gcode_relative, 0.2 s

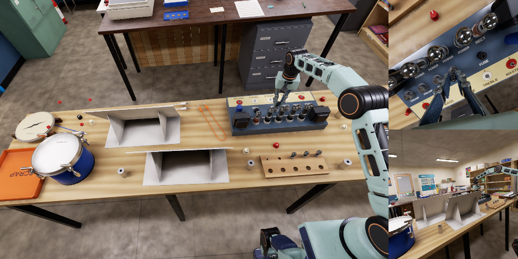R 695 65 120, 1 -1 -100, 26 97 -1, 19. Base. Camera -17 503 945, 57 2 -82, -5 -100 -6

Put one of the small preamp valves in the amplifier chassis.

G91 G1 X0.1 Y0.0 Z-5.4 A0.0 B0.0 C0.0 S10.3
